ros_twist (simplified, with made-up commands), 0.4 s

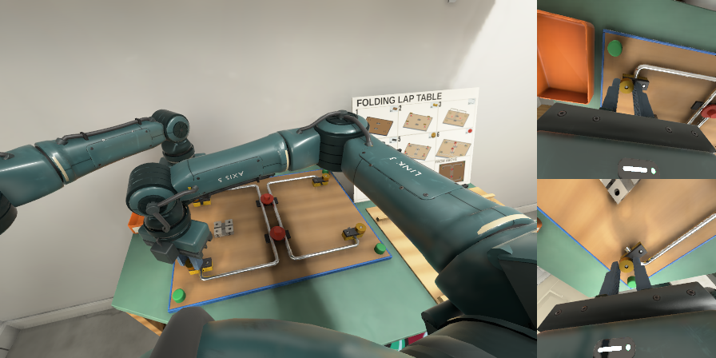R 362 59 53, -1 0 -100, -55 -83 1, 24. L 561 39 53, -1 -1 -100, -15 -99 1, 24. Base. Head -19 41. Camera 109 -28 468, 71 -24 -66, -32 -95 0

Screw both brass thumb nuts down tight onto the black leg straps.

right_twist: {linear: {x: 0.000, y: 0.000, z: 0.000}, angular: {x: 0.00, y: -0.01, z: -0.64}}
right_gripper: {position: 0.019}
left_twist: {linear: {x: 0.000, y: 0.001, z: 0.000}, angular: {x: 0.00, y: -0.01, z: -0.65}}
left_gripper: {position: 0.019}
cmd_vel: {linear: {x: 0.000, y: 0.000}, angular: {z: 0.000}}
head: {pan: 0.00, tilt: 0.00}
